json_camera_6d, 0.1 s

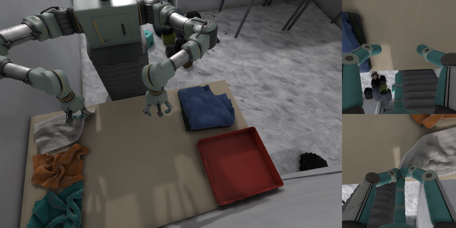R -409 5 786, -3 48 88, -94 -30 14, 4, tips 0 -6 146, 10 6 144, -8 9 145. L -64 -28 790, -5 44 90, -75 58 -33, 75, tips 0 46 147, 39 -22 146, -39 -23 147. Base. Camera 897, 5 -44 -90
{"right": {"position": [-0.409, 0.005, 0.786], "rotation": [-0.332, 0.822, -0.462, -0.943, -0.305, 0.135], "gripper": 0.004, "thumb": [0.000, -0.006, 0.146], "index": [0.010, 0.006, 0.144], "middle": [-0.008, 0.009, 0.145]}, "left": {"position": [-0.064, -0.028, 0.790], "rotation": [0.661, 0.685, -0.305, -0.748, 0.578, -0.325], "gripper": 0.075, "thumb": [0.000, 0.046, 0.147], "index": [0.039, -0.022, 0.146], "middle": [-0.039, -0.023, 0.147]}, "base": [0.000, 0.000, 0.000]}

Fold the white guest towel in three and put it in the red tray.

{"right": {"position": [-0.393, -0.013, 0.746], "rotation": [-0.408, 0.779, -0.476, -0.913, -0.358, 0.198], "gripper": 0.025, "thumb": [0.000, 0.020, 0.128], "index": [-0.016, -0.009, 0.123], "middle": [0.019, -0.011, 0.121]}, "left": {"position": [-0.064, -0.027, 0.790], "rotation": [0.661, 0.686, -0.304, -0.748, 0.577, -0.327], "gripper": 0.075, "thumb": [0.000, 0.046, 0.147], "index": [0.039, -0.022, 0.146], "middle": [-0.040, -0.022, 0.147]}, "base": [0.000, 0.000, 0.000]}
